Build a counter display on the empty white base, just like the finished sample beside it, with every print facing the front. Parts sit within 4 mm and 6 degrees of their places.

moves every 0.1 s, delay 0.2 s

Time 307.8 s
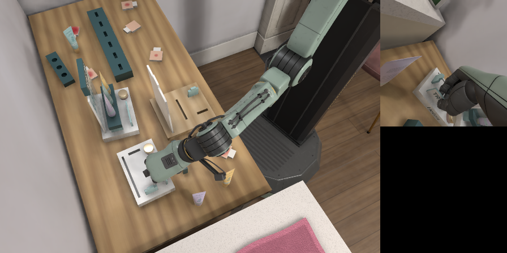C561 R480719332479592533413498451002t519545648i530567650m508566650r487551567e574669395

hold
R500505500499500499500
R499509500498500499500
R499506501
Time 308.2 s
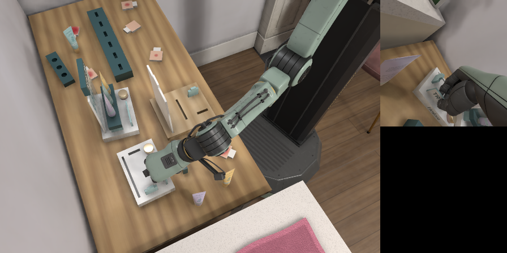C561 R480719332480592533413498451002t519545648i530567650m508566650r487551567e574669395

R500502500499500500500
hold
hold
Rt501506499i500498499m500497499
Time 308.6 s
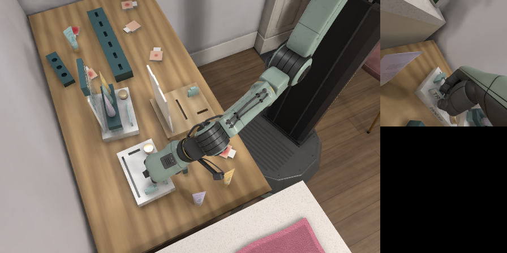C561 R479721332480593531413498451002t519545648i530566650m508566650r487551567e574670396

Rt500502500i500499500m500499500
Rt500499500i500501500m500501500
hold
Ri500501500m500501500
R500500500t500499500i500501500m500501500
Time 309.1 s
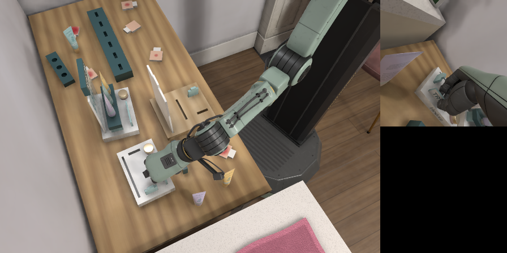C561 R479721332480593531413498451003t519544649i530567650m508567650r487551567e574670396

Rt500497500i500503500m500503500
Rt500493500i500507500m500507500r500499504
Rt501491500i500509500m500509500r500498506
Rt501494500r500499506
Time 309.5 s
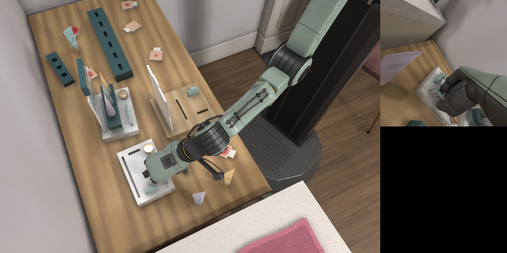C561 R480721332480593531413498451007t519543649i530569650m508568650r487551567e574670396

Rm500504500r500499507
Rr500499506
Rr500499505
Rr500499503
